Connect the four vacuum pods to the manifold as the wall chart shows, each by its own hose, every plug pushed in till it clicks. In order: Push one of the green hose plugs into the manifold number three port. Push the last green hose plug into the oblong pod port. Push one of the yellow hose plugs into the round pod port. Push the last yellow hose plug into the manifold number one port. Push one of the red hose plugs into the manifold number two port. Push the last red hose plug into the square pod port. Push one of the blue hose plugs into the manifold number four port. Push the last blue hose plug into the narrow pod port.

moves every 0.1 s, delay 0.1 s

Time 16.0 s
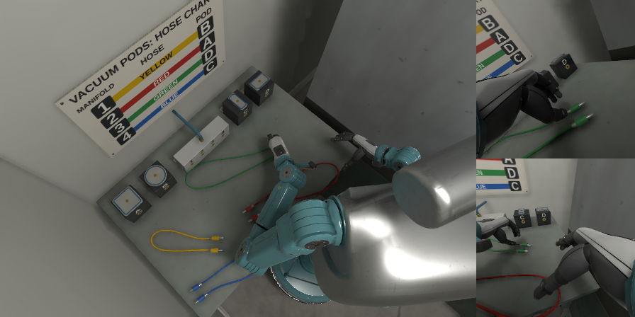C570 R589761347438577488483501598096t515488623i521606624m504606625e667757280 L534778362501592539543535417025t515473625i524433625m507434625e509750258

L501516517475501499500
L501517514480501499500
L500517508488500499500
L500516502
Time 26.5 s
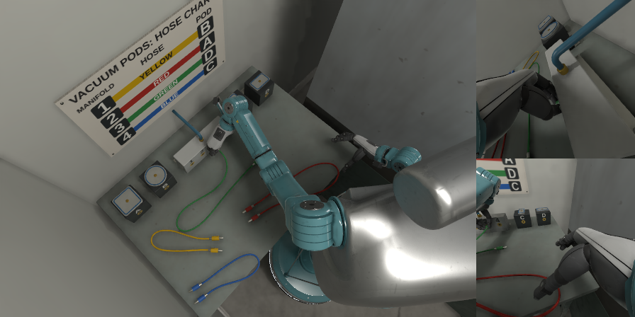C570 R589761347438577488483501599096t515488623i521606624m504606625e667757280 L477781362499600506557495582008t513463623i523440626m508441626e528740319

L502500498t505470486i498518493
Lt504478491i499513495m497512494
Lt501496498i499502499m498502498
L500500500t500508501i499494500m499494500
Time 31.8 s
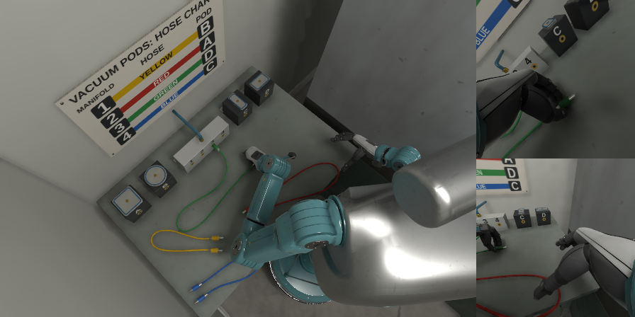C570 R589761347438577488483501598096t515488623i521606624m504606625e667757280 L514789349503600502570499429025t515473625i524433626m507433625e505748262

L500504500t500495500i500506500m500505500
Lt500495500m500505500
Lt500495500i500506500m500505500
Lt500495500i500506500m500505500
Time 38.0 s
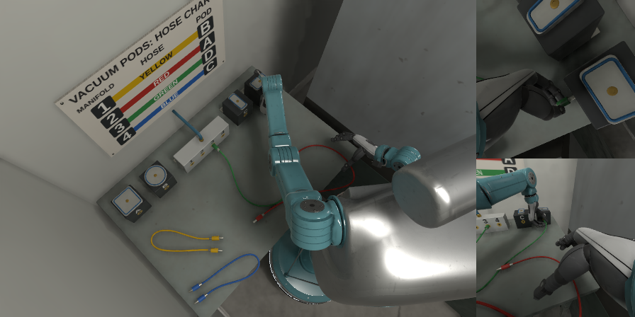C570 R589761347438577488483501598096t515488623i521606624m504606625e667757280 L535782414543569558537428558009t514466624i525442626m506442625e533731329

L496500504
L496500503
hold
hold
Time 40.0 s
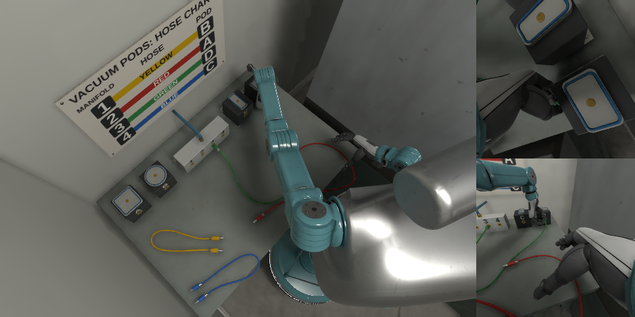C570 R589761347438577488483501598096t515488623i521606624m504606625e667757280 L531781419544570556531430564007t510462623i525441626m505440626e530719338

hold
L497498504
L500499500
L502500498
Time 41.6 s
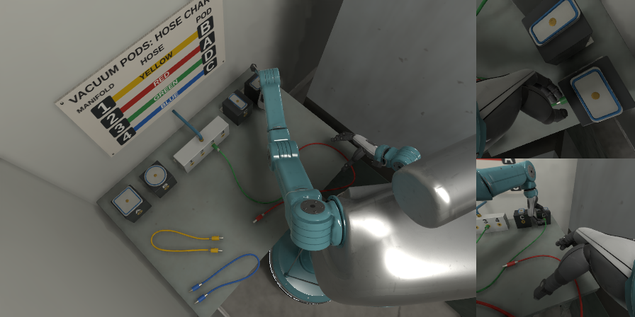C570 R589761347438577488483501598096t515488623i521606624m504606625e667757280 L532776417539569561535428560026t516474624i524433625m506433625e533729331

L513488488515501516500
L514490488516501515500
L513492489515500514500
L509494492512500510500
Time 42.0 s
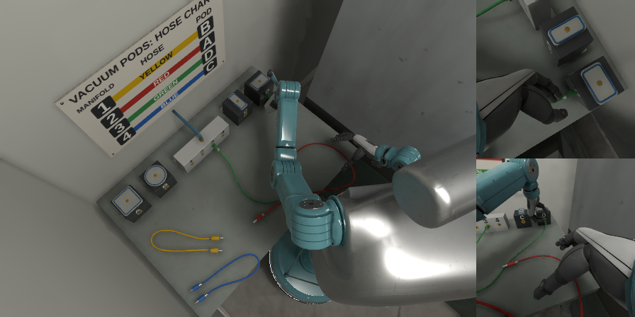C570 R589761347438577488483501598096t515488623i521606624m504606625e667757280 L536771412525563574552427545026t516474624i524433625m506433625e536741319

L506496495508500506500
L503498497
L501500499
hold
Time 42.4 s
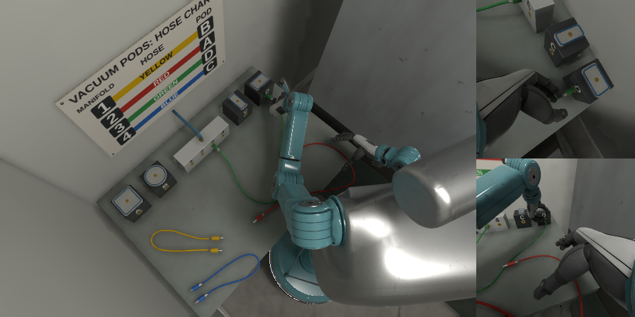C570 R589761347438577488483501598096t515488623i521606624m504606625e667757280 L539769410519555581559428536026t515474624i524433625m506433625e537746312

hold
hold
L495499492500505501500
L488499483500511501500
L478498470500519501500e458510471
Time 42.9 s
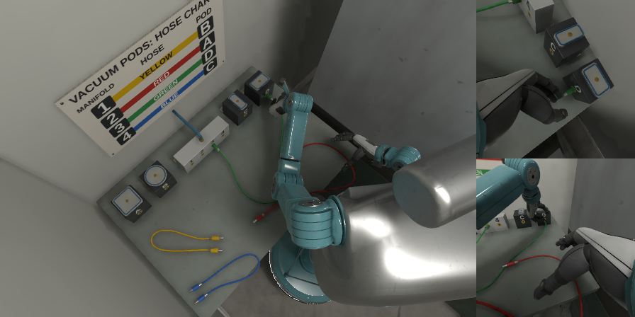C570 R589761347438577488483501598096t515488623i521606624m504606625e667757280 L539768409521555581560428534026t515474624i524433625m506433625e536747311

L471497458499526501500e440507461
L467497451499531501500e436502453
L466497448499533501500e441495449
L467496448499533502500e445487449
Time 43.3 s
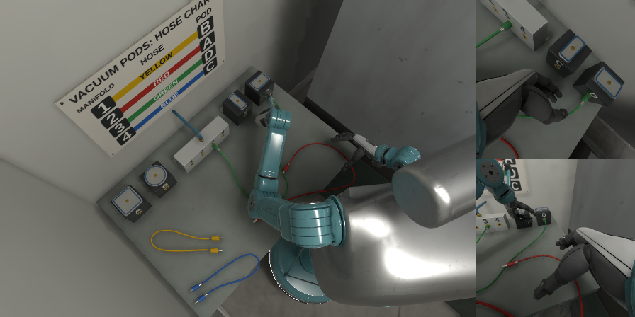C570 R589761347438577488483501598096t515488623i521606624m504606625e667757280 L528768392545557569570429512026t515474624i524433625m506433625e515750296

L467495449500533502500
L466495449500534502500
L466495449500534501500
L467495449501533501500
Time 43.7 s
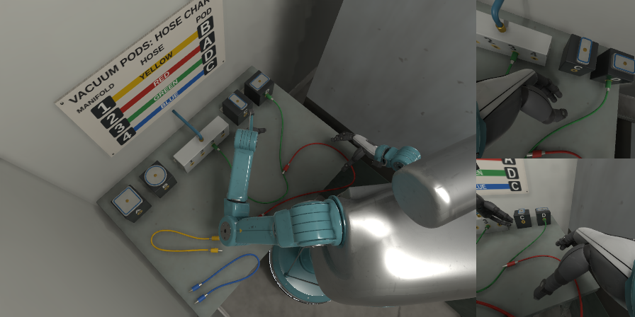C570 R589761347438577488483501598096t515488623i521606624m504606625e667757280 L515766369570559540570432478026t515474624i524433625m506433625e494742274

L468495450501533501500
L468496450501533502500e482475472
L468496450501533502500e487479478
L469496450501533501500e490480482
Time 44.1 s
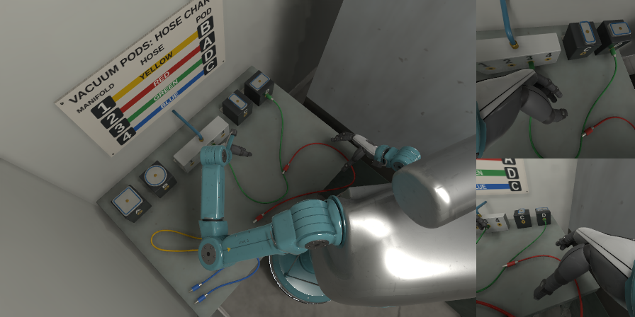C570 R589761347438577488483501598096t515488623i521606624m504606625e667757280 L502764347580560504553434447026t515474624i524433625m506433625e483730259

L470496450501533501500e491481486
L470497449501533501500
L470497449501533501500
L471496451501533500500
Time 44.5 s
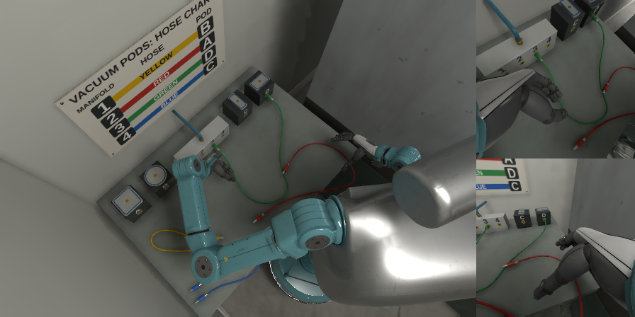C570 R589761347438577488483501598096t515488623i521606624m504606625e667757280 L491762327574562473528436428026t515474624i524433625m506433625e479723251

L474497454500530500500e490477491
L480498464500523500500e491478492
L487499476500515500500e493483494
L494500488500508500500e496491498
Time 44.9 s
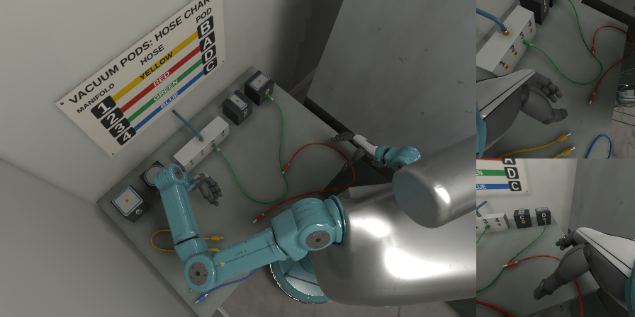C570 R589761347438577488483501598096t515488623i521606624m504606625e667757280 L478761305554563444492438422026t515474624i524433625m506433625e476714247

L498500496
hold
hold
hold
L500501500
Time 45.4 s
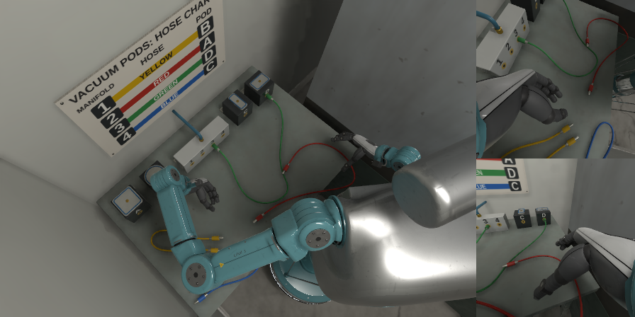C570 R589761347438577488483501598096t515488623i521606624m504606625e667757280 L476760301550563440486438423026t515474624i524433625m506433625e475712246

L501503499503501500500
L503505498508501500500
L504507497512501500500
L504509496516501501500e521520482
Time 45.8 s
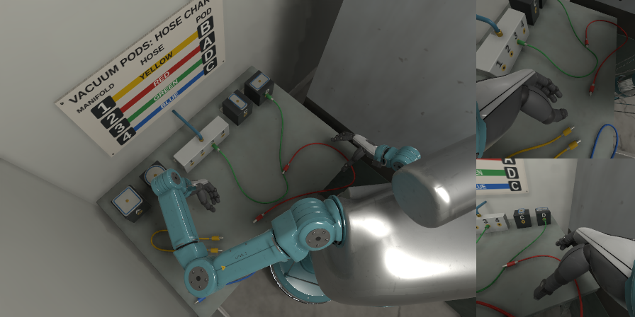C570 R589761347438577488483501598096t515488623i521606624m504606625e667757280 L477762301549568445486444418026t515474624i524433625m506433625e477714244

L504511494518501503500e528525479
L503511491520501505500e533525476
L502511489521500508500e538525475
L500511486520498510500e544524476
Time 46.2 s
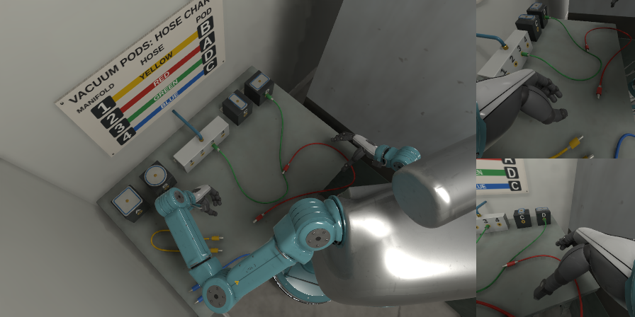C570 R589761347438577488483501598096t515488623i521606624m504606625e667757280 L478767299545580462486464408026t515474624i524433625m506433625e487723236

L499510482519497512500e548522478
L498509478516496514500e550519480
L497508475513496516500e551516483
L497506474510496517500e549512487
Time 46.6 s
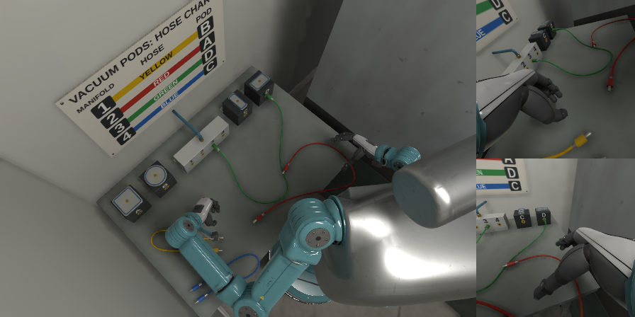C570 R589761347438577488483501598096t515488623i521606624m504606625e667757280 L476772292528595490495491400026t515474624i524433625m506433625e507732226

L498505473506495516500e546508490
L499504473503495514500e541505493
L500502476502496512500e535503495
L501501481501497509500e527502497
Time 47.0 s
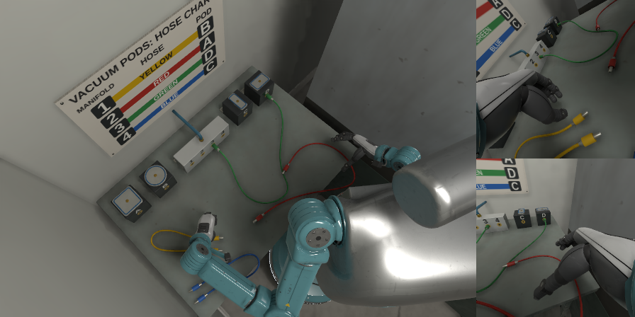C570 R589761347438577488483501598096t515488623i521606624m504606625e667757280 L475774281506600500503500400026t515474624i524433625m506433625e527736221

L501501486500498506500e518501498
L500501493499499503500e509500499
L500501497
L500500500
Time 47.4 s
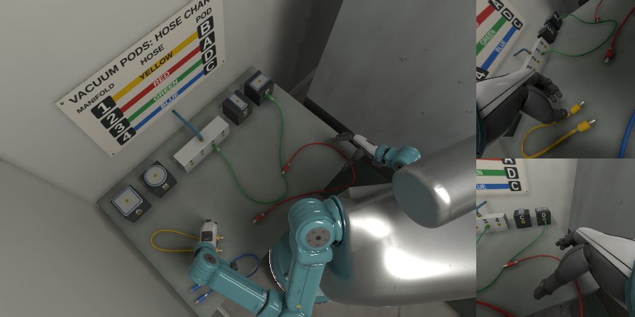C570 R589761347438577488483501598096t515488623i521606624m504606625e667757280 L475774276498600501505501400026t515474624i524433625m506433625e536737220

hold
hold
L500510500500500499500
L499520500500499497500
L499528501500499496500
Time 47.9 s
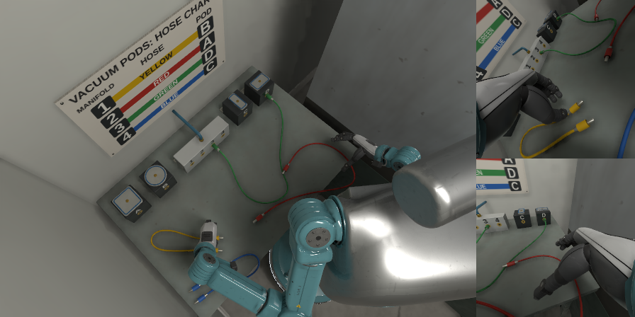C570 R589761347438577488483501598096t515488623i521606624m504606625e667757280 L475777276500600500506500400026t515474624i524433625m506433625e536737221

L498529501500500497500
L499526501
L500519500
L500512500
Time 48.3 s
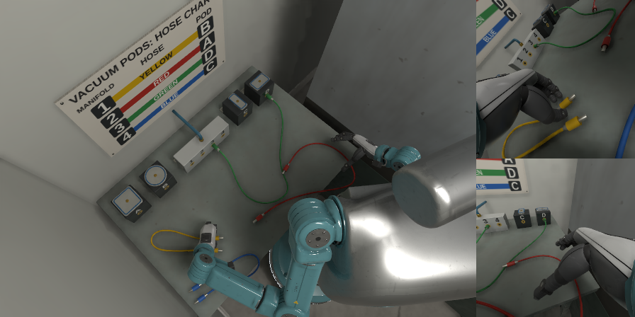C570 R589761347438577488483501598096t515488623i521606624m504606625e667757280 L474788276503600500506500400026t515474624i524433625m506433625e535739223

L500507500
hold
hold
Lt500498500i500503500m500502500
Lt500496500i500505500m500504500
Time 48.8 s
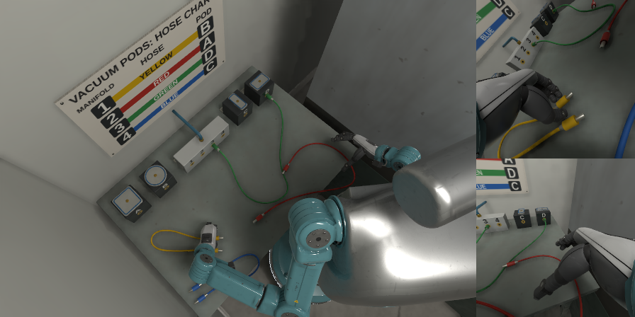C570 R589761347438577488483501598096t515488623i521606624m504606625e667757280 L474790276503600500506500400026t515474624i524433625m506434625e535740224

Li500505500
Lt500495500i500505500m500504500
Lt500495500i500505500m500504500
Lt500495500i500506500m500504500
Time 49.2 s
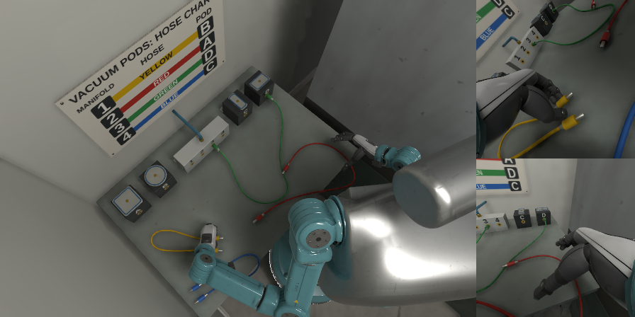C570 R589761347438577488483501598096t515488623i521606624m504606625e667757280 L474790276503600500506500400019t516472625i524439626m506438625e535740224

Lt499494500i500506500m500504501
L500502501t499493499i500506499m500504500
Lt499494499i500502499m500505500
Lt500497499m500506500
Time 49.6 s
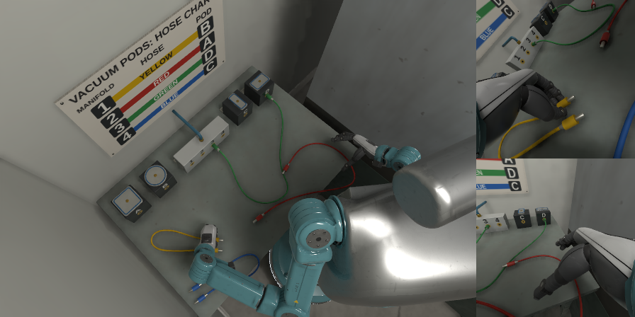C570 R589761347438577488483501598096t515488623i521606624m504606625e667757280 L474790276503600500506500400013t515471625i525444626m506443625e535740224

L500501500i499500500m500505500
L500498500t500491498i499503499m500501499
L499493500500499498500t500486497i498506499m500501498
L496482503501499491500t501483495i498508497m500504496
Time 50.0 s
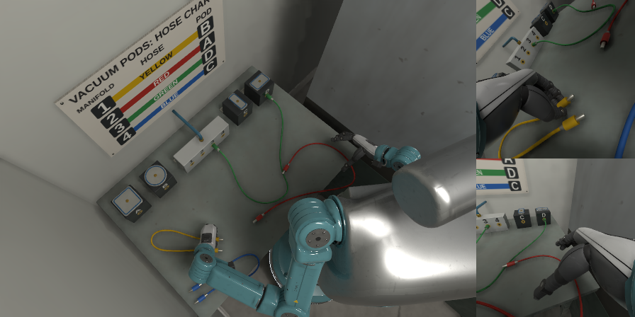C570 R589761347438577488483501598096t515488623i521606624m504606625e667757280 L474789276503600500506500400011t515470625i524444626m506445626e535740224

L493474505501500485500m499506496
L491474506501500484500t501485495m499507497e466495502
L493480505501500486500e472497505
L496488503501500492500
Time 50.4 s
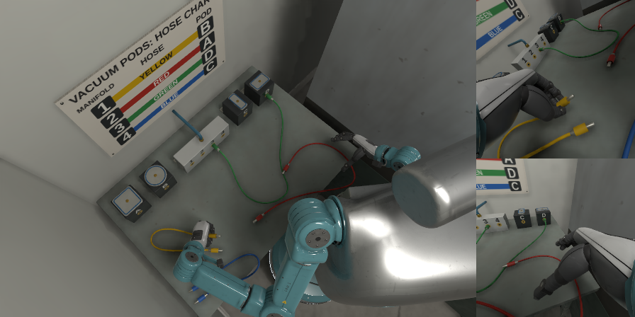C570 R589761347438577488483501598096t515488623i521606624m504606625e667757280 L472780278523597501507500400009t515468625i524443626m506444625e525738224

hold
hold
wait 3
L500501500
hold
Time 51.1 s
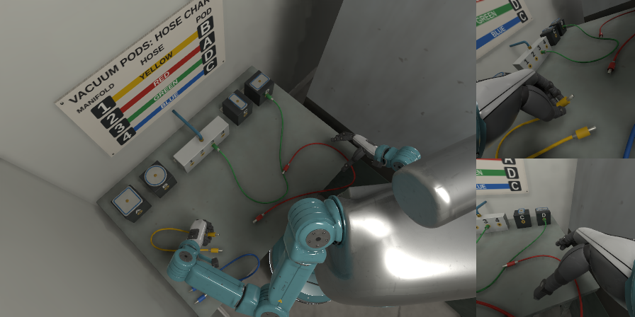C570 R589761347438577488483501598096t515488623i521606624m504606625e667757280 L472778279527596502506500400009t515468624i524443626m506444625e521738224

hold
hold
L499500501499496499500
L497500503499491498500
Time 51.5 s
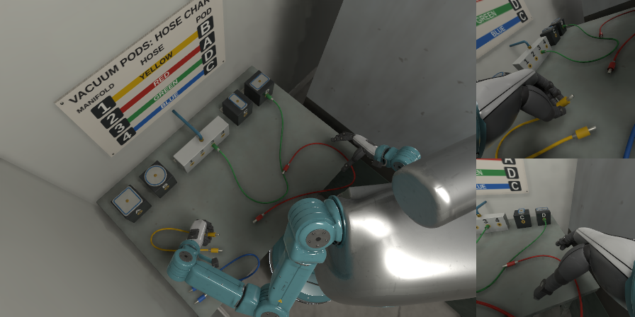C570 R589761347438577488483501598096t515488623i521606624m504606625e667757280 L472778279527596502507500400009t515468624i524443626m506444625e521738225

L494500506498484498500
L491499508498478498500
L489499510498474497500
L489499510498472496500
